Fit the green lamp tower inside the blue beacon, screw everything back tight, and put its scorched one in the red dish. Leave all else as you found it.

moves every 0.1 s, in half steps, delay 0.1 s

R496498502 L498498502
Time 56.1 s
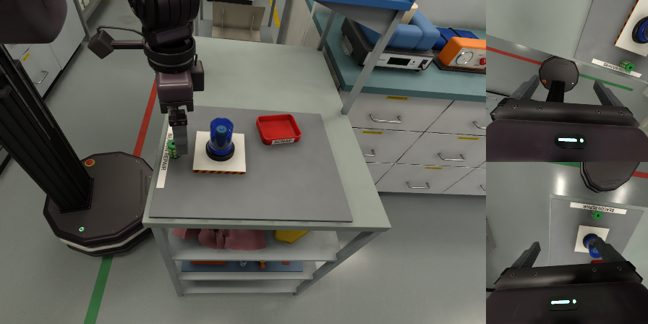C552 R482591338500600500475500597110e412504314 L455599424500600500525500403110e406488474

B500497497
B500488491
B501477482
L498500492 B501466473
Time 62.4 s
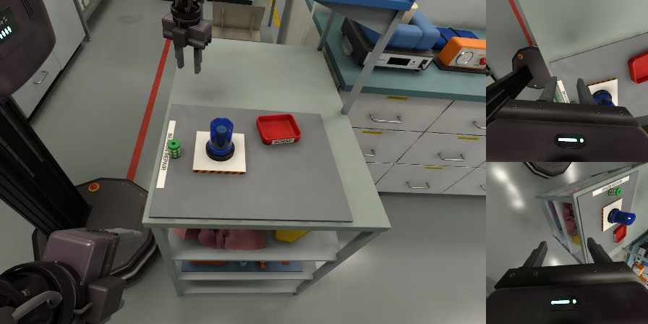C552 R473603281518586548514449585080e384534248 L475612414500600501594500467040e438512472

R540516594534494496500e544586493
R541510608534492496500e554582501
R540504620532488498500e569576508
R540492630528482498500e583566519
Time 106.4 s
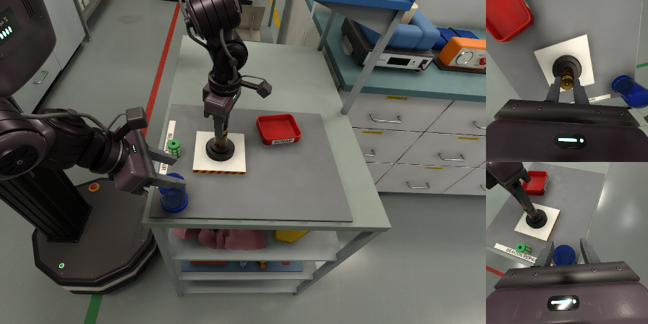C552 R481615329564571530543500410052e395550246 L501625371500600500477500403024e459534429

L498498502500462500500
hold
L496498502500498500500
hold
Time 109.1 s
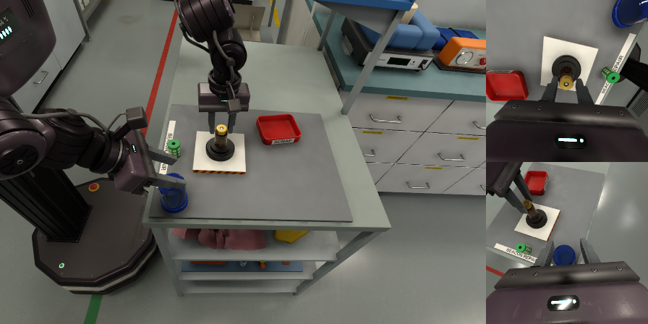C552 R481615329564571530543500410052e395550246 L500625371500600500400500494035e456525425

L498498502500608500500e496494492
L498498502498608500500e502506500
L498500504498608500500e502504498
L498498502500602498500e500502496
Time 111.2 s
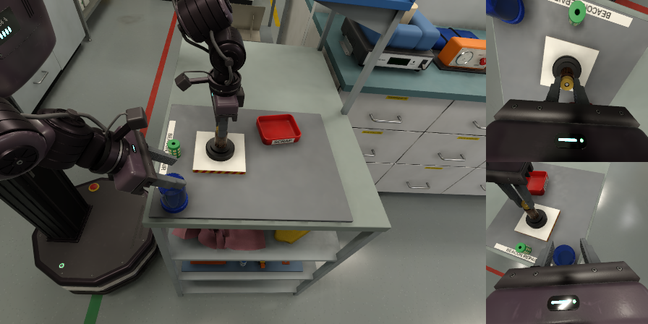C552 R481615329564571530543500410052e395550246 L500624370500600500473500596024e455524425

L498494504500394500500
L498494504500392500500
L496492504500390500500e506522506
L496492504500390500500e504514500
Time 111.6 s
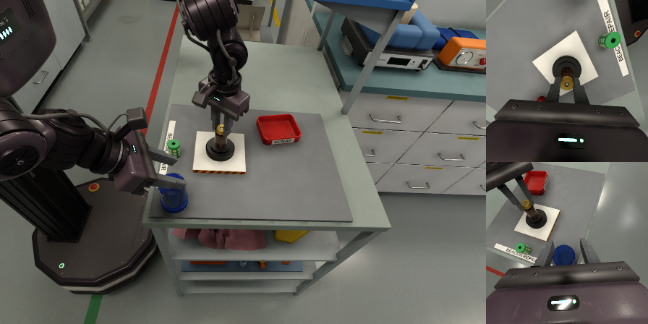C552 R481615329564571530543500410052e395550246 L500624370500600500412500548024e458530428

L496492504500392500500e502508498
L496492504500392500500e500502496
L494492504500392500500e500500494
L494492504500392500500e500500496
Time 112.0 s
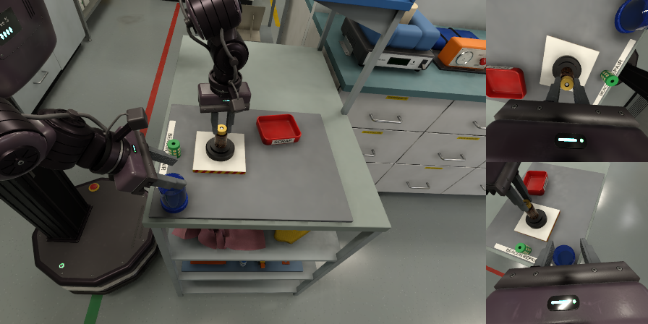C552 R481615329564571530543500410052e395550246 L501624370500600500406500467024e459532429

L494492504500392500500e500500494
L494492504500390500500e502506494
L492492502500396500500e504516496
L492492502500408500500e504518498
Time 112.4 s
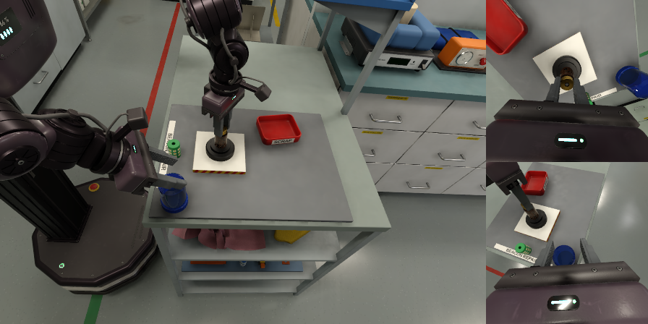C552 R481615329564571530543500410052e395550246 L501624370500600500461500408024e459533429

L494498502500436500500
L494500502500470502500
hold
hold
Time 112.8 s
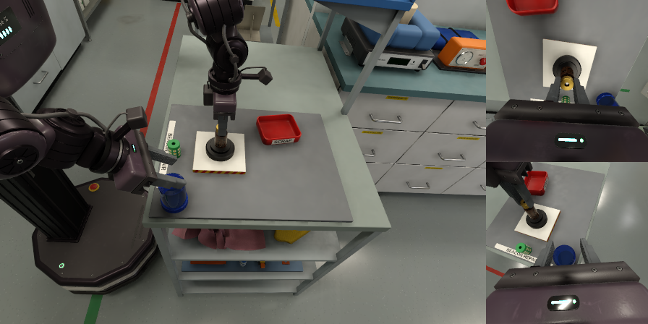C552 R481615330564571530543500410052e395550246 L501623371500600500510500400024e459536430

hold
R507498522 L494482506e496482496
R519496543 L493466518e492466506
R530494564 L493468551e492468537
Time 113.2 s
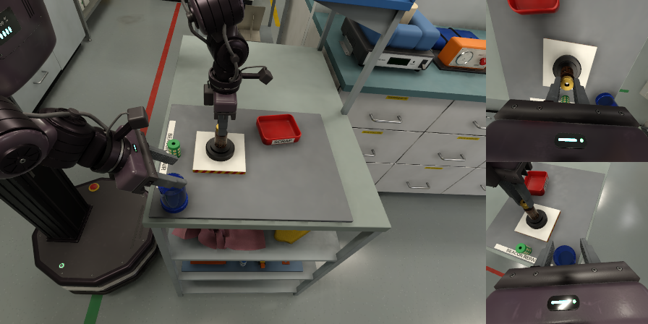C552 R482615331564571530543500410052e398549247 L501622371500600500510500400024e459534430

R537492582e625464548 L497476580e492478565
R544492589e624470562 L498484598e489486577
R544494591e615472575 L497488604e485490579
R544494589e601474582 L494490603e481492575
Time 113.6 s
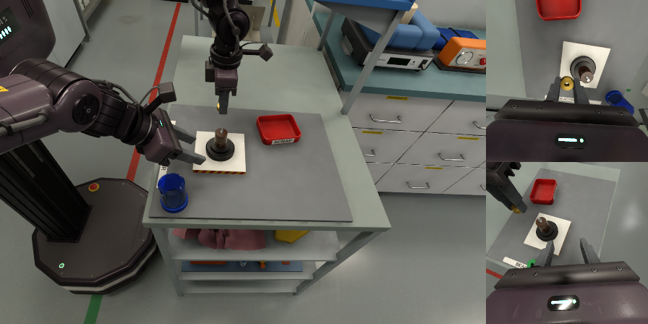C552 R490614347564571530543500410052e424541257 L500617386500600500509500400024e457528444

R541494586e587482583 L494490601e476494572
R537498578e569492578 L494490599e472492568
R530504566e554500567 L494492599e467480556
R519512543 L496492590e469480546
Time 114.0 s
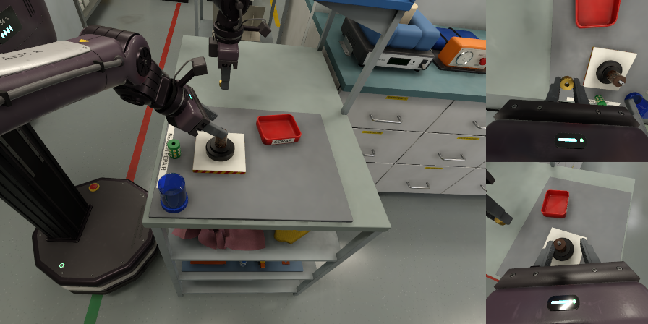C552 R500614366564571530543500410052e444537275 L500615409500600500509500400024e451526462

R507518520 L497492576e474492540
R500512504 L496494556e484500527
R498504498 L496494536
L499496516
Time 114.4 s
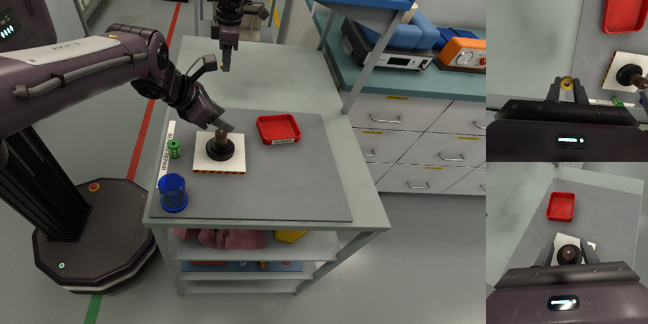C552 R504617372564571530543500410052e449538281 L500614426500600499509499400024e444524472

hold
hold
hold
hold
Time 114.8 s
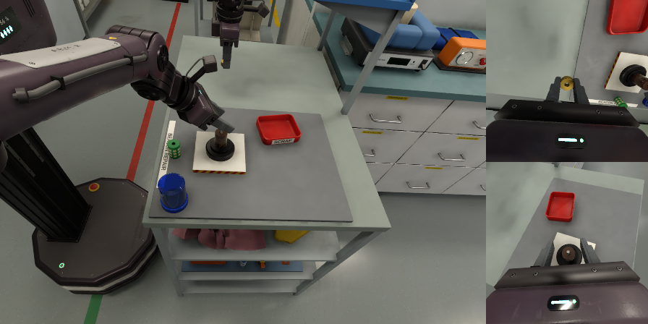C552 R504617372564571530543500410052e449538281 L500614428500600500509500400024e444524473

L496498500
R496498498
hold
R498498498
hold
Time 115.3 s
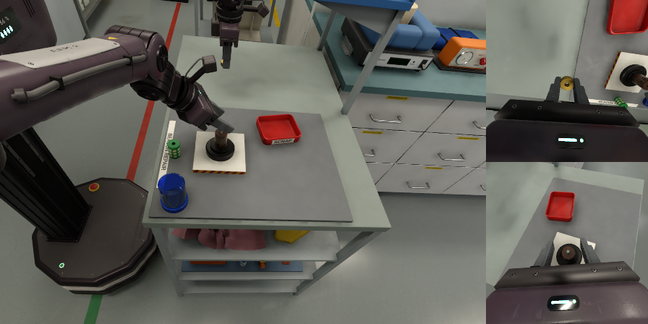C552 R503617372564571530543500410052e449538281 L500614428500600500509500400024e444524473

hold
R498516498
R498534498
R498546498
R500550498
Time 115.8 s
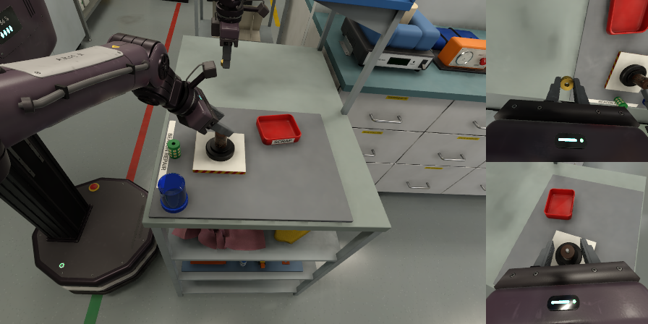C552 R503621372564571530543500410052e449540281 L500614428500600500509500400024e444524473

R498544500
R498530500
R496514498500498498500
hold
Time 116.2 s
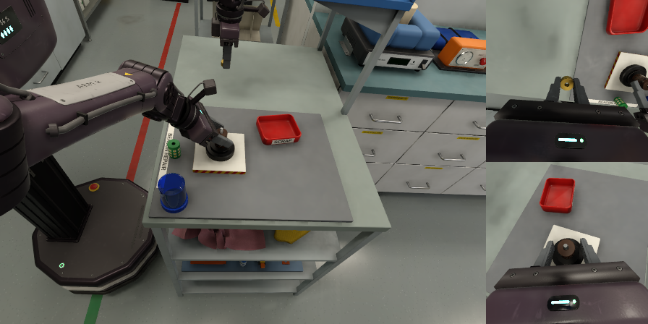C552 R504631372564571530543500410052e450546282 L500614428500600500509500400024e444524473

hold
R498498500500500500472
hold
hold
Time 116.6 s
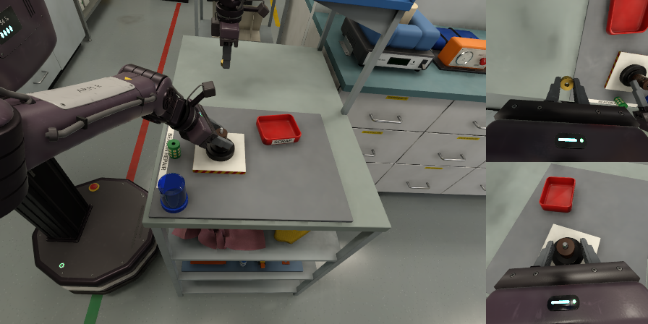C552 R503631371564570530544499410052e450546281 L500614428500600500509500400024e444524473

hold
hold
hold
hold
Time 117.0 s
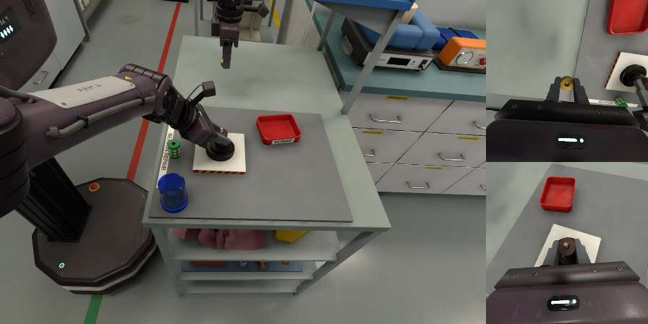C552 R503631372564571531544499410029e450546282 L500614429500600500509500400024e444524473

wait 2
R498478498
R498456498
R498444498e496470498
R498440498e494466498
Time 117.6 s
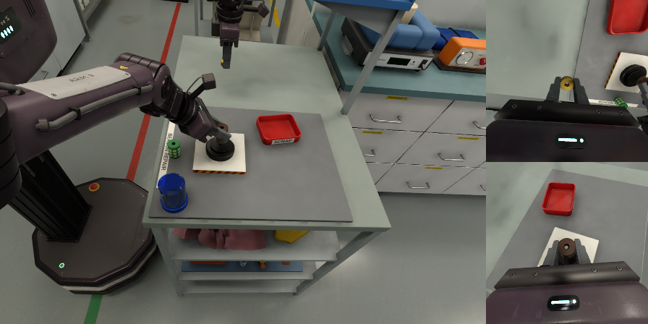C552 R503625372564570531544499410029e450544281 L500614429500600500509500400024e444524473

R500434500e494468498
R506438504e496472502
R533456518e509482521
R559480538e525494545
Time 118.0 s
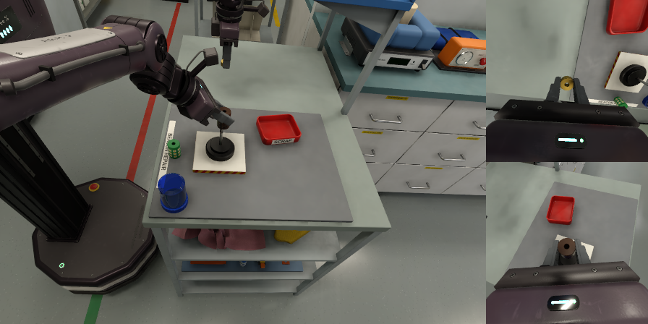C552 R505612372564570531544499410029e448537280 L500614428500600500509500400024e444523473

R571510548e534512558
R575532549e534524562
R573542546
R571544544
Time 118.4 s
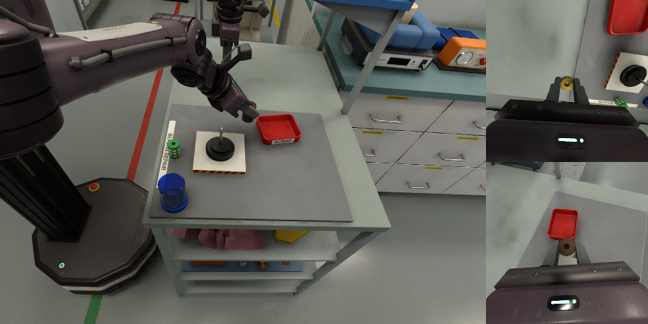C552 R522616383564571530544499410029e455538292 L500614429500600500509500400024e444524473

R571544544
R571542544
R565540540
R554534535
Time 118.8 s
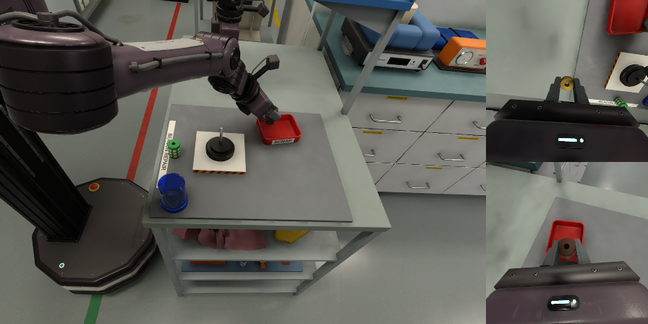C552 R538625393564571530544499410029e460546307 L500614429500600500509500400024e443524473

R540524524
R525514514
R510506505
hold
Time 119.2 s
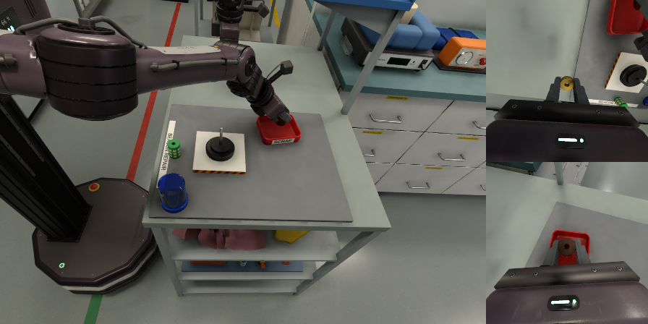C552 R547630398564571530544499410029e462552318 L500614429500600500509500400024e443524473

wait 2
L498498498
R498500496
hold
R498498496
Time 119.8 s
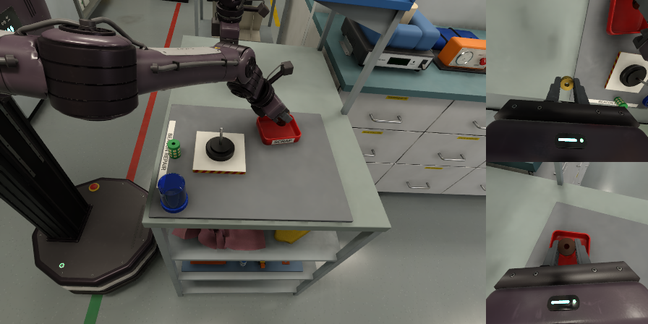C552 R547631398564571530544499410029e462552319 L500614429500600500509500400024e443524473

hold
hold
R498512498
R498528498
R496532498
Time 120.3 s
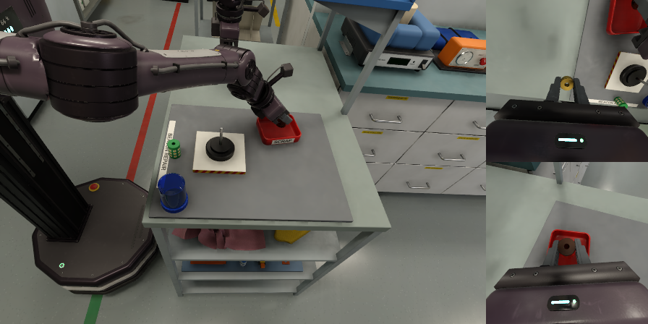C552 R547633397564571530544499410029e462553319 L500614429500600500509500400024e443524473

R498528498
R498524496
R496518498502500500519
hold
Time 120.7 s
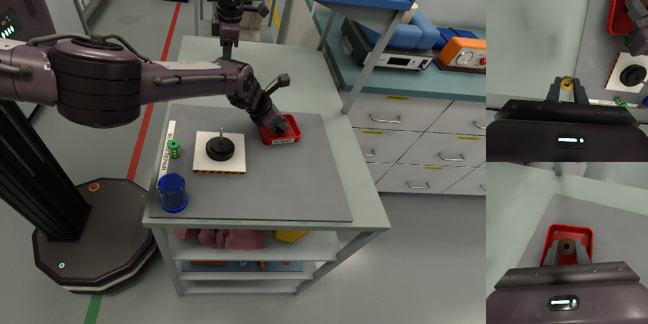C552 R547639398564570531544499410029e461557320 L500614429500600500509500400024e443524473

hold
hold
hold
hold
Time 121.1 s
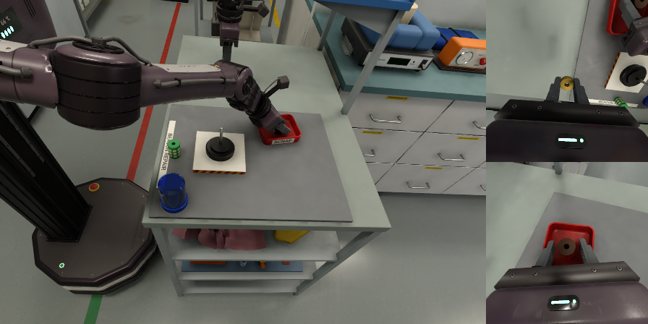C552 R547640398564570531544500410048e461558320 L500614429500600500509500400024e443524473

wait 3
R498474498
R496448496500500500510
R488424493496500502500e501450488 Le506502494
R471414488492496504500e501440484
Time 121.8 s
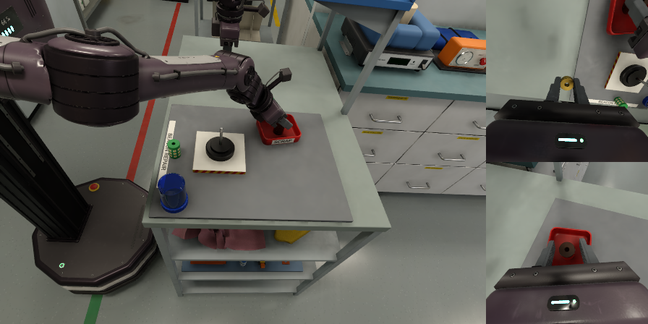C552 R546633397564571531544500410048e461555319 L500614429500600500509500400024e443524473

R442426476487492511500e496440470
R414452463481488519500e492442466
R401472456477484521500
R395488455475484524500
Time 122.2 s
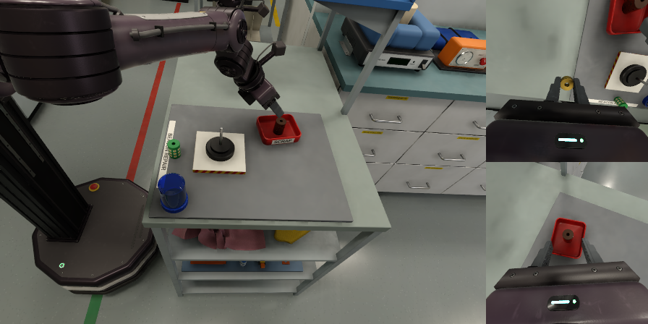C552 R532619392554580526550494414058e460541312 L500614429500600500509500400024e443524473

R393494455476482526500
R391494455476482526500
R389496455478482525500
R389496455480480527500
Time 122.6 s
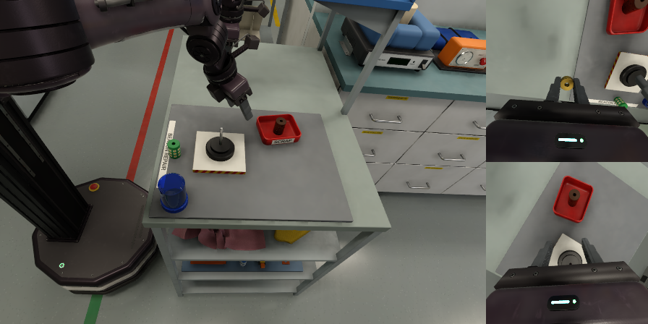C552 R509617382536592517563490423058e458532305 L500614429500600500509500400024e444524473

R391494453480480527500
R391496453480480527500e489478487
R391506455482480529500e491482491
R397522458484480527500e492480497
